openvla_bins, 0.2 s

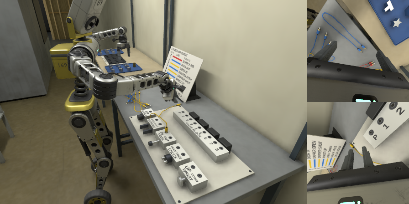R 126 -19 1029, 43 45 79, -17 89 -41, 24. L -244 -382 1553, 0 87 49, 52 -42 74, 110. Base. Camera 1491, 0 -87 -49

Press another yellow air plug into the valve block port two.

133 123 145 113 124 103 56 128 128 128 128 128 128 255 128 128 128
